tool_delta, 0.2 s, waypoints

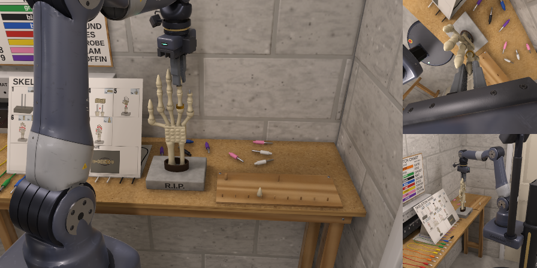R -61 354 901, 0 100 0, 48 0 87, 14. Base. Camera 674, 0 50 87, 100 1 0

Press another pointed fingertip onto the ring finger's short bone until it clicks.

R500500501500500500486 B500499500
